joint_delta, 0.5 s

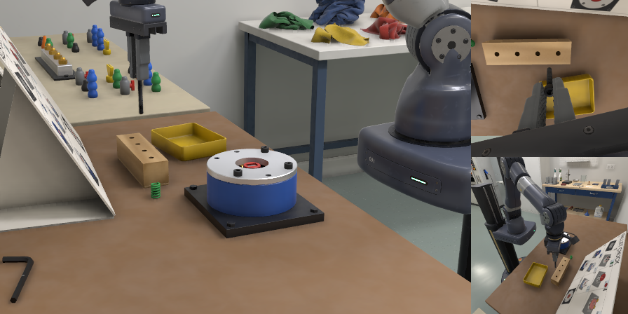R joints 32 41 67 0 71 -41, 508 -281 1029, 1 0 -100, 15 -99 0, 12. Torso joints 538. Base. Camera 1043 947 1329, -48 -81 -33, -86 51 0

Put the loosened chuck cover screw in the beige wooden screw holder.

R515539494497464627488 B500500500
